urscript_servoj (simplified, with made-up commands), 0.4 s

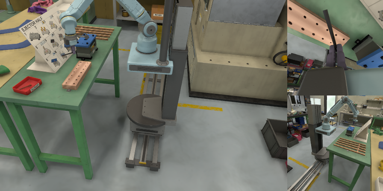R joints -25 37 14 96 -27 57 -12, 503 305 954, 0 0 -100, 66 -75 0, 5. Torso joints 514. Base. Camera 17 1475 1597, 2 -78 -63, -100 -7 4
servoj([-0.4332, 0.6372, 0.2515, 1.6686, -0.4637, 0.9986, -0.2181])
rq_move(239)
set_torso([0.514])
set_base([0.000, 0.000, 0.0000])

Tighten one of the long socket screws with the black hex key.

servoj([-0.2807, 0.5151, 0.2993, 1.7197, -0.4377, 1.0286, -0.4455])
rq_move(255)
set_base([0.000, 0.000, -0.0004])
